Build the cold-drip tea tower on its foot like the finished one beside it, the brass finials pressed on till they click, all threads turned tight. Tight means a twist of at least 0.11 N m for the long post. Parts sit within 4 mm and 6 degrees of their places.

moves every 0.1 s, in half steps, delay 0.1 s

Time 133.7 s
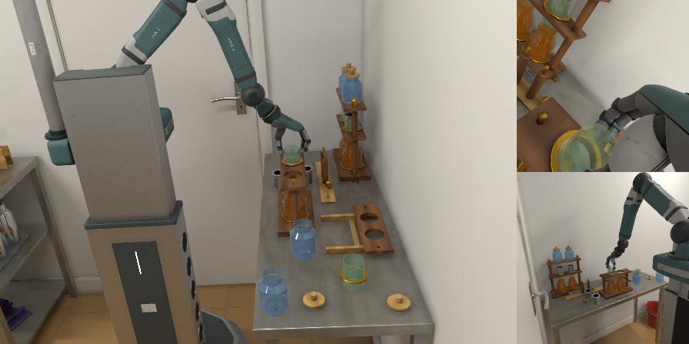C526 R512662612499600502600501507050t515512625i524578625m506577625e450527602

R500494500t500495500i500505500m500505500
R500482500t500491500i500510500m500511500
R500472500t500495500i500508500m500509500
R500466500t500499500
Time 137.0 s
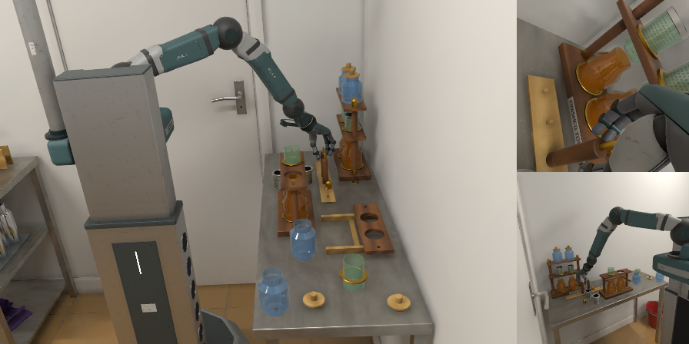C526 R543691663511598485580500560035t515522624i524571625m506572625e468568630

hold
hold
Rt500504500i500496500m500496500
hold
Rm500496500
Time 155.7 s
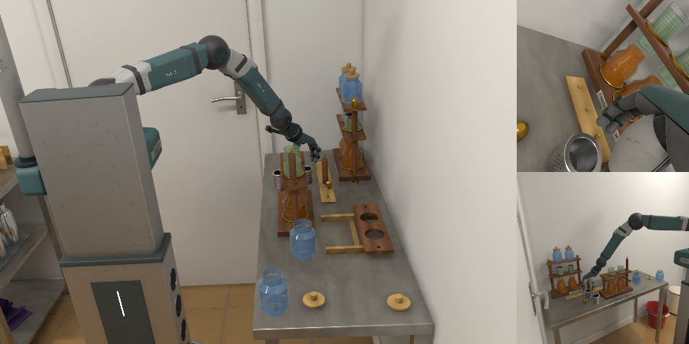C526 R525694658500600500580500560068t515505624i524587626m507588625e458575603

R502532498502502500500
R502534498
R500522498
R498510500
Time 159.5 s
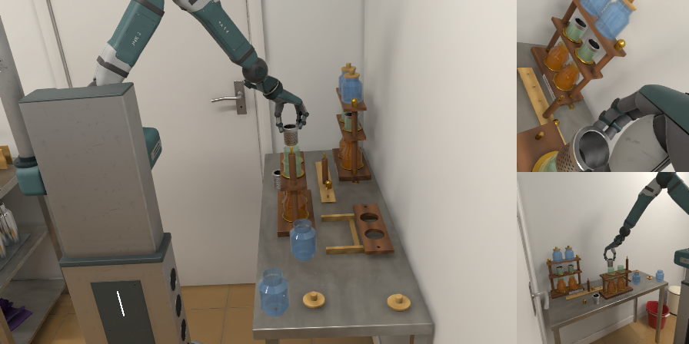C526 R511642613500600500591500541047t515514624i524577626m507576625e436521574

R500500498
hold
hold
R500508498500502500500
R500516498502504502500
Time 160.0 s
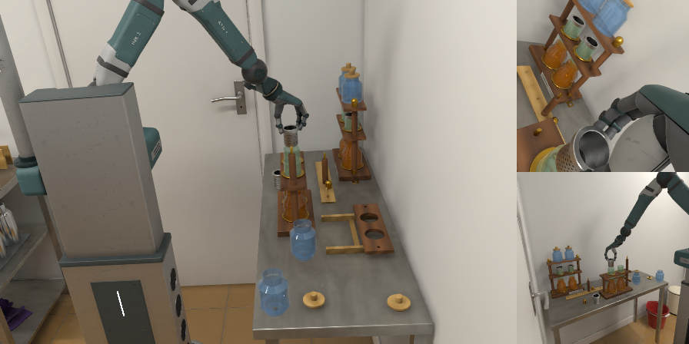C526 R511642612500600500591500541047t515514624i524577626m507576625e436521574

R500518498
R502518500
R500524500
R500528500
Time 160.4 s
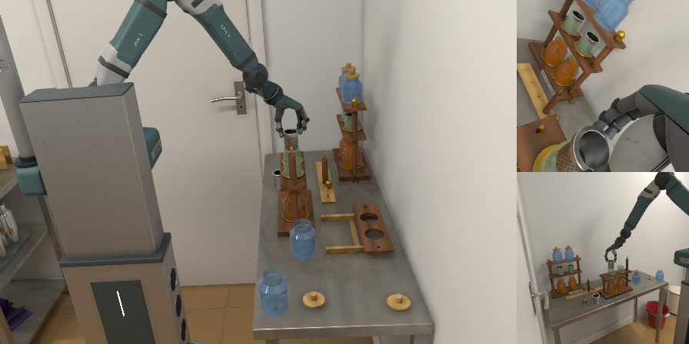C526 R512646612499600501592500540047t515514624i524577626m507576625e439524575

R500528500
R500528500
R500528500t502511499i499494499
R500528500
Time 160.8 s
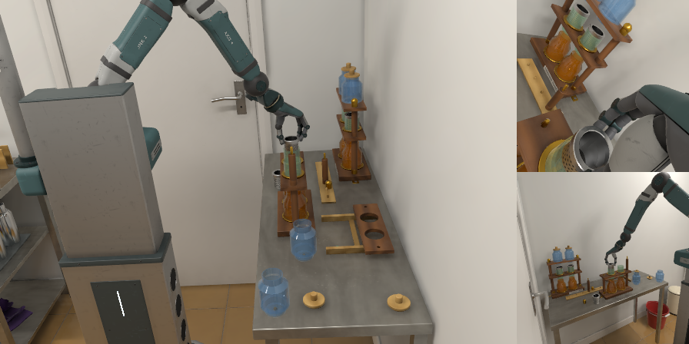C526 R512652612499600501592500540047t515514624i524577626m507576625e443527577

R500524500
R500518500
R500508500
hold
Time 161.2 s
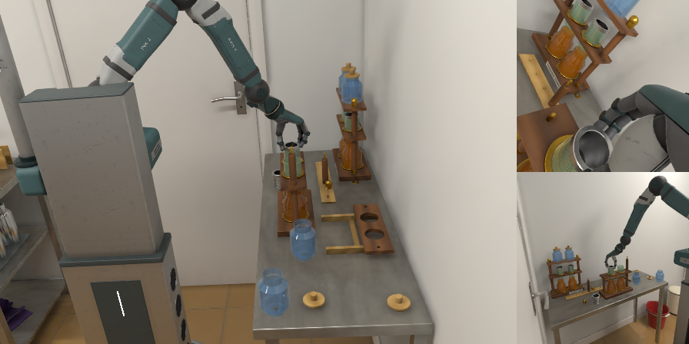C526 R512657612499600501592500540047t516514624i524577626m507576625e445529578

hold
Rt500506500i499497500m500498500
Rt500499500i500499500m500499500
R500498500t500498500i500502500m500502500
R500494500t500496500i500504500m500504500
R500478500t500492500i500511500m500512500
R498462500t500493500
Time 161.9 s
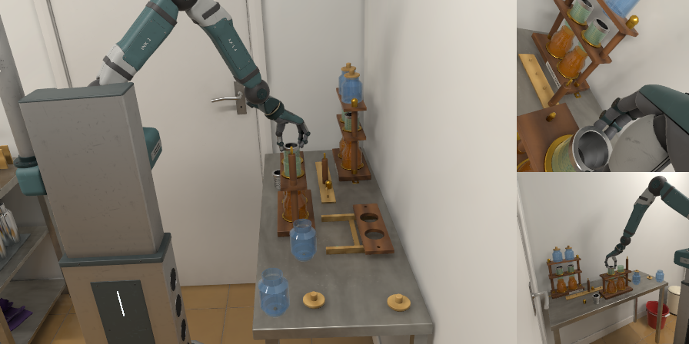C526 R512656612499600501592500540054t516510625i524580626m507579626e444528577

R498470500t500497500i500505500m500506500
hold
hold
hold
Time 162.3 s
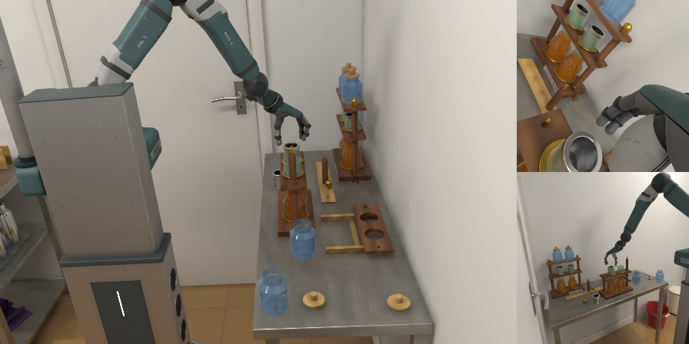C526 R511651612499600501592500540067t516505625i524588626m507587626e441526576

R524490530500496500500t500506500i500496500m500494500
R547486560500492500500t500512500i500490500m500488500
R563508579500490500500t500512500i500490500m500488500
R570536586500490498500t500511500i500489500m500494500
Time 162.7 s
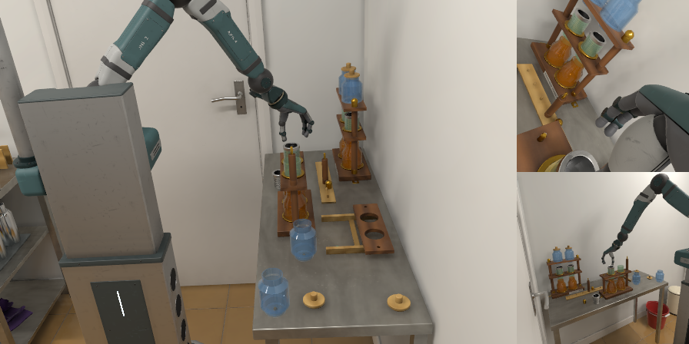C526 R518650620499600501590500543051t516513625i524581626m507579626e445531581

R568558585500490498500t500503500i500494500m500495500
R566570581500492498500t499503500i500496500
R563578577500492498500t500503499i500496499m500497499
R560578570500494498500t501513497i499492498m500493498
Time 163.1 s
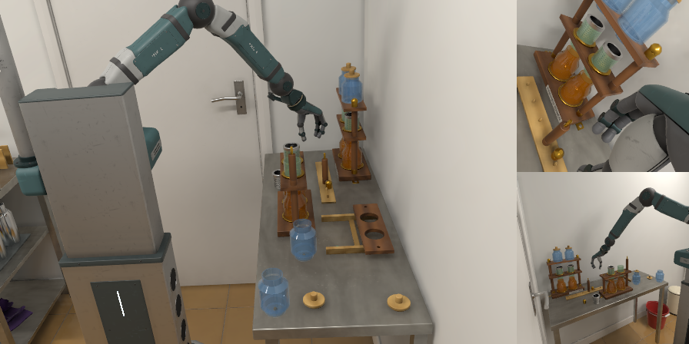C526 R533663638499600500587501549037t515520625i524573626m507572626e456551591

R548568556500496498500t500501500i500500499m499500500
R533552537500496498500i500503501m500502501
R515528519i500504501m500503501
hold
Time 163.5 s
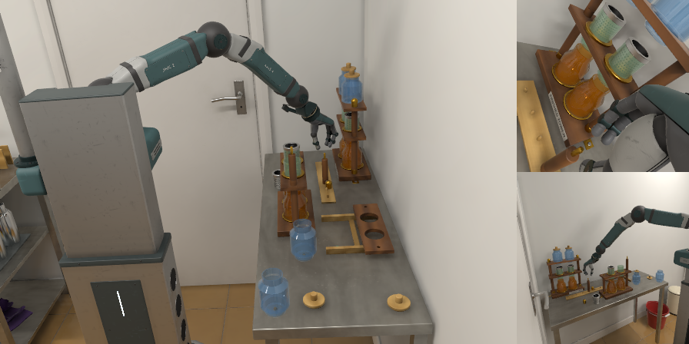C526 R541675648499600499586501552032t515524624i524571625m506571625e460566595

R500500500
hold
R500506500
R500524500
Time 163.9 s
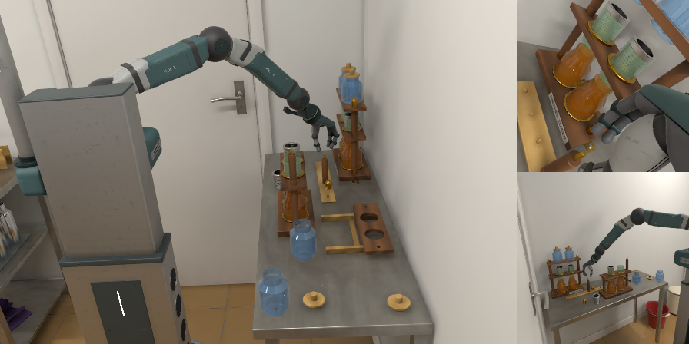C526 R542676649500600500585500552035t515522624i524572625m506572625e461568596

R500544500502502500500
R502554500
R500554500500500500500
R500544500
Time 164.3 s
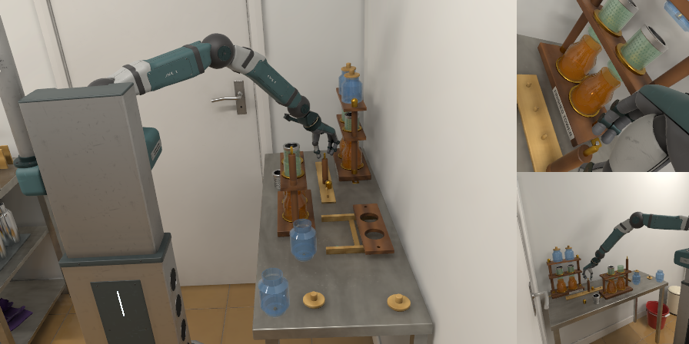C526 R542684649500600500586500551035t515522624i524572625m506572625e462574596

R500530500
R500516500
hold
hold
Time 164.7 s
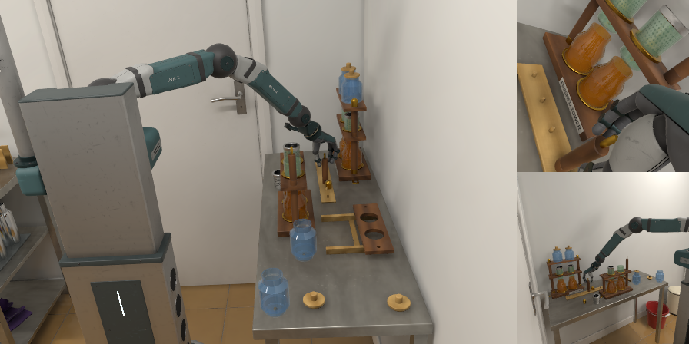C526 R542691649500600500586500551035t515522624i524572625m506572625e463581597

hold
Rt500506500i500495500m500495500
hold
Rt500506500i500495500m500495500
Rt500505500i500495500m500495500
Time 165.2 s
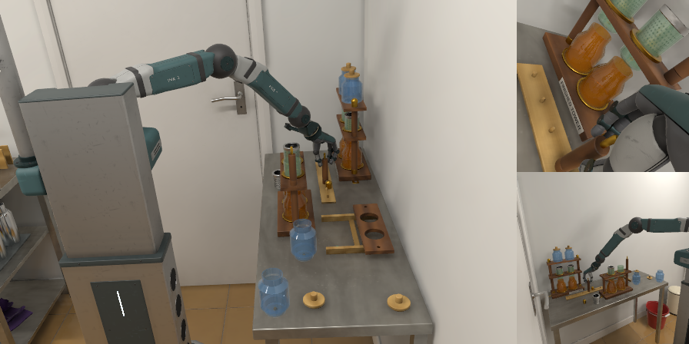C526 R542691649500600500586500551026t515527625i524568626m506567625e463581597

Rt500504500i500495500m500495500
Rt500504500i500494500m500494500
Rt499500500i500497500m500494500
Ri500500499m500497500
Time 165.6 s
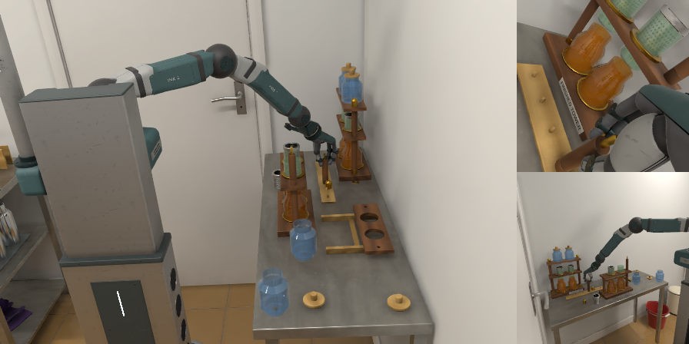C526 R542691649500600500586500551017t515530625i524562626m506561626e463581597

Rt501508498i500497499m500498499
Rt502514496i499494498m500497497
hold
Rt501512497i499493498m500495498
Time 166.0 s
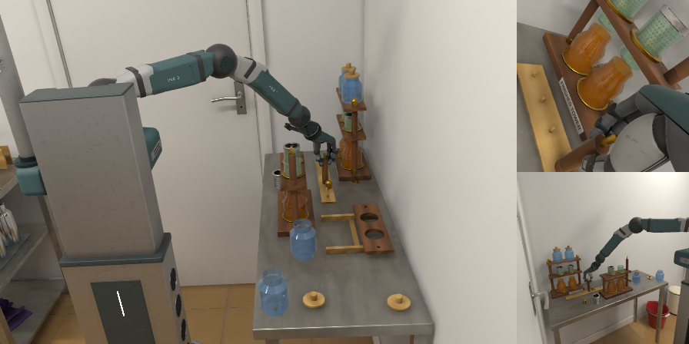C526 R542691649500600500586500551014t515532624i524562625m506560625e463581597

R500492500t501511497
R500478500
R498464500
R498454498
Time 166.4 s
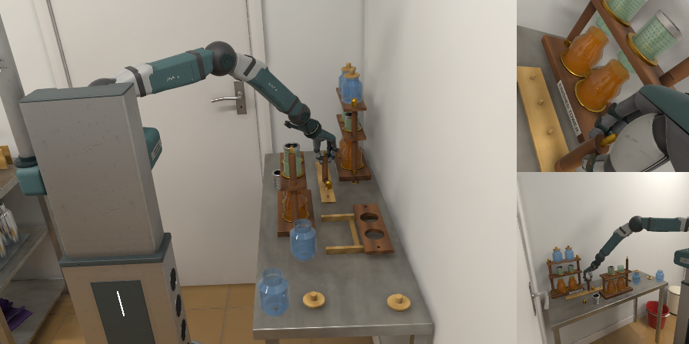C526 R542687649500600500586500551014t515532624i524562625m507560625e462577597

R489438494
R470418487
R452404480t501512497
R441400475500498500500t501514496i498492498m499494498
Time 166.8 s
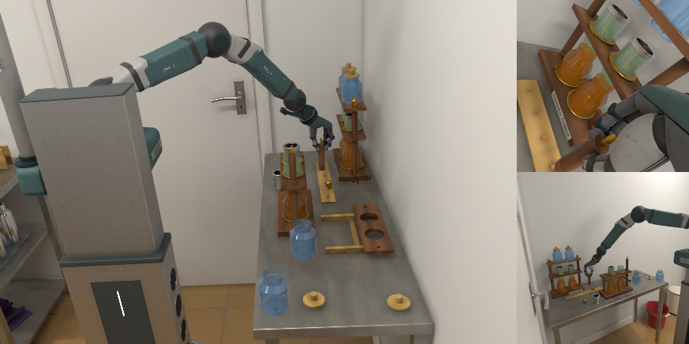C526 R536671647500600501586499552014t515532624i524562625m507560625e458559594

R438402472t502515495i498491497m499494497
R436406470t502516495m499493497
R433414461i498490497
R433428451
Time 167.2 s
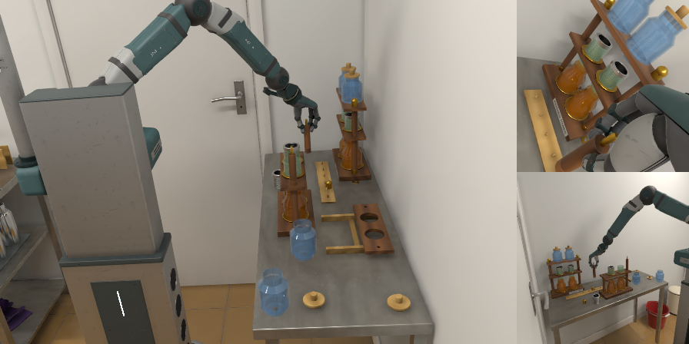C526 R523650639501600501585499552013t515532624i524562625m506559625e446536588

R440450446497502504500
R451472452497504504500
R469490467
R486498484
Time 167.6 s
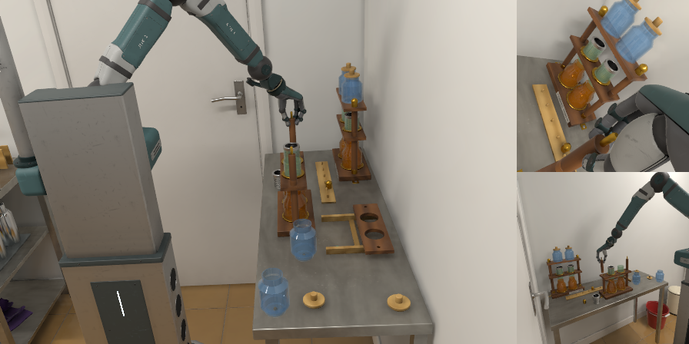C526 R512643630500600500586500551013t515532624i524562626m506559625e438526581

R497500495500500500500
R502500500500500500500
hold
R500504498502502500500
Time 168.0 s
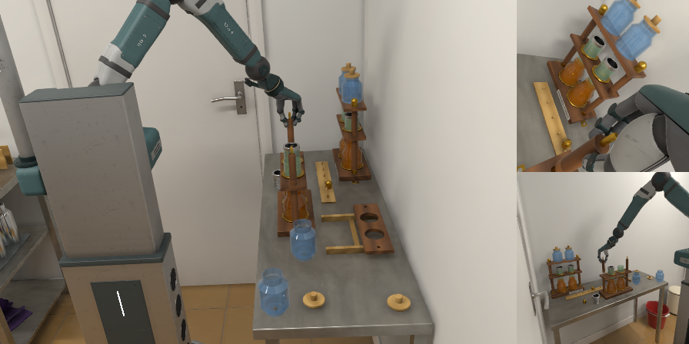C526 R512643629500600500586500551013t515532624i524562626m506559625e438525581

R500512498506508499500
R500520498508508499500
R500524498
R500522500
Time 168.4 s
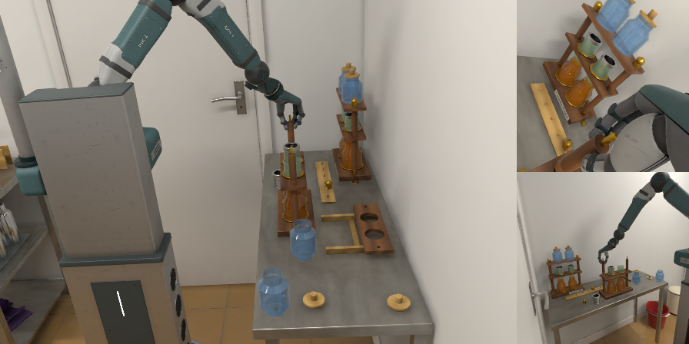C526 R512647629500600504588498547013t515532624i524562626m506559625e440527582

R500520500
R500514500500500500500
R500506500
R500502500t501515495m501495498
